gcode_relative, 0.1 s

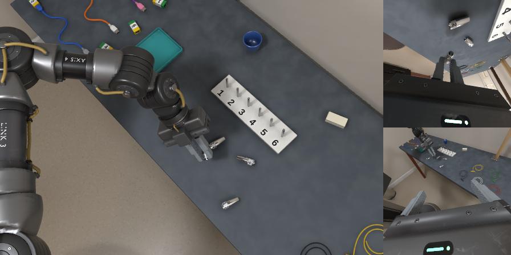R 497 -35 323, -4 86 -50, 100 8 5, 110. L 347 533 84, 42 -43 -80, 91 21 36, 15. Camera 444 253 1038, -13 34 -93, 99 5 -12

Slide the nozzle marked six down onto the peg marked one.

T2 G91 G1 X2.0 Y10.0 Z2.3 A3.8 B-1.6 C-0.3 S9.1
